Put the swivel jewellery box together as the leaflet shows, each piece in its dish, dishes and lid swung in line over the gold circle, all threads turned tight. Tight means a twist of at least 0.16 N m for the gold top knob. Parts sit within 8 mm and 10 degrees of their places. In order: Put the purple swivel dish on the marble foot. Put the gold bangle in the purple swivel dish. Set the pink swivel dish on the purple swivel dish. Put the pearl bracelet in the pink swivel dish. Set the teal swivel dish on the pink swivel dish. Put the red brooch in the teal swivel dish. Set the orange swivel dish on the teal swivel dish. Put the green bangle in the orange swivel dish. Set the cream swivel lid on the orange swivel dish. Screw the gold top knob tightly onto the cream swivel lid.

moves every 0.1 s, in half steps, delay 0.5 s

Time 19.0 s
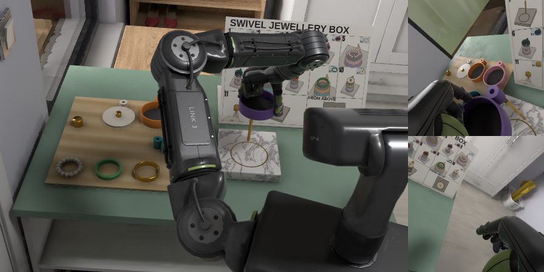C541 R625656442500600499529501596096t515488623i521606624m504606625r487607622l472604602e683631385 L547685503500600500581500442058t514503625i515404626m506455563r490457556l478458551e498629457

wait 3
L502506500
L503514505500498500500
L501516504
L500514500500498502500
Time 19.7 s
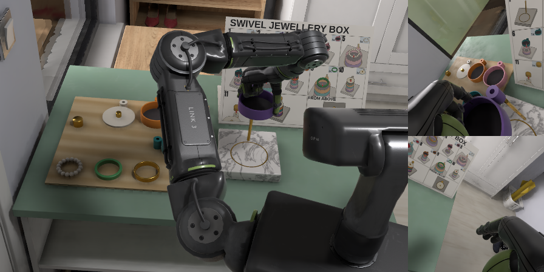C541 R625656443500600499529501596096t515488623i521606624m504606625r487607622l472604602e683632385 L546685503500600500581500442058t514503625i515404626m506455563r490457556l478458551e497629457

L498514498
L498514498
L498514498
L498514498
hold
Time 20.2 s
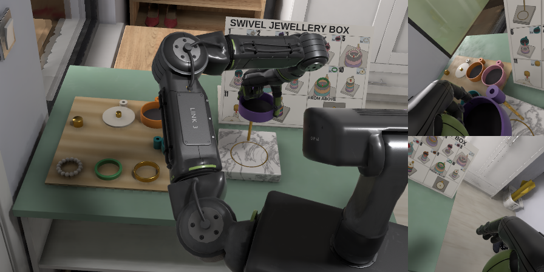C541 R625656443500600499529501596096t515488623i521606624m504606625r487607622l472604602e683632385 L547688504500600500582500442058t514503625i515404626m506455563r490457556l478458551e498631458

hold
hold
L500512498
L500530498
